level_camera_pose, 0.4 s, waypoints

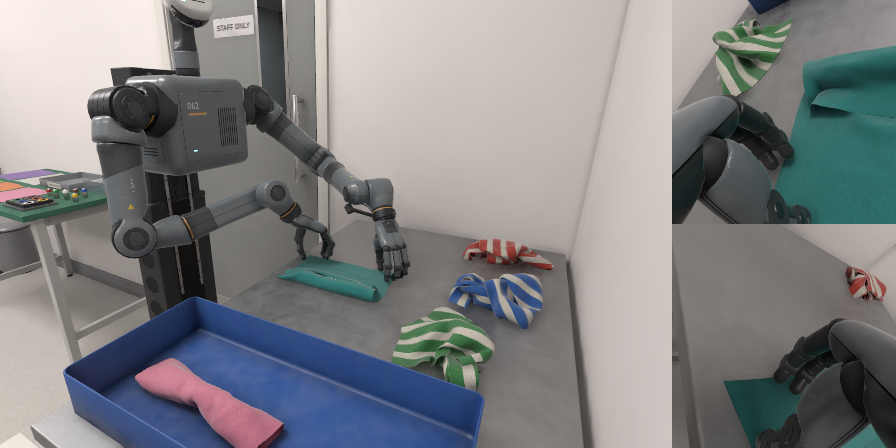R -66 435 999, 4 100 -4, 96 -3 28, 44, tips 17 16 124, 26 77 125, 6 77 125, -15 77 121. L 132 439 894, 0 100 -1, -28 1 96, 45, tips 16 -16 124, 26 -77 125, 6 -78 125, -15 -77 121. Base. Camera 1260, 0 32 95, 100 0 0
R483609500504600496596497528044t500500500i500500500m500500500r500500500 L533610473500600499472501596045t500500500i500500500m500500500r500500500 B500500500

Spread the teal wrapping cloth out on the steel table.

R483611500504600496596497528044i500499500m500499500 L533612473500600499471501596045i500501500m500501500r500501500
